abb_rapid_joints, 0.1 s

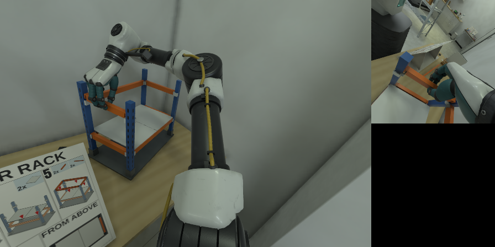R joints -7 118 61 -21 97 74, 431 -479 298, 1 2 -100, 15 99 2, 9, tips 15 35 124, 24 59 125, 6 59 125, -10 40 58, -21 38 54. Torso joints 185. Base. Head -76 29. Camera 114 -94 555, 10 -84 -53, -95 -24 20
MoveAbsJ [-6.8,117.8,61.2,-20.8,96.9,74.3], vmax, fine, tool0;
g_MoveTo 8.7;
Set_thumb [15.3,35.3,124.1];
Set_index [23.8,59.1,125.3];
Set_middle [6.0,58.9,125.2];
Set_ring [-9.6,40.1,58.0];
Set_little [-20.7,38.1,54.1];
Set_torso [184.6];
Set_base [0.0,0.0,0.0];
Set_head [-76.5,29.4];

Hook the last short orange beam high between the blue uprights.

MoveAbsJ [-8.3,118.5,60.2,-19.9,97.5,74.0], vmax, fine, tool0;
g_MoveTo 0.0;
Set_thumb [17.2,54.4,116.4];
Set_index [22.1,49.4,121.9];
Set_middle [5.5,49.4,120.6];
Set_ring [-9.8,39.8,57.5];
Set_little [-20.1,38.2,54.8];
